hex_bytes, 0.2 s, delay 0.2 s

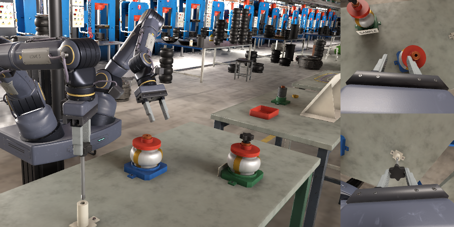R -195 328 776, 0 100 1, -10 1 -100, 42. L -17 373 1187, 38 78 -50, -80 0 -60, 55. Base. Camera 554, 2 29 96, 100 -6 0

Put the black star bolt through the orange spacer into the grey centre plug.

89D6FE70C7FC7FF4DFB9F7AF5597498F67F16D0811800800800
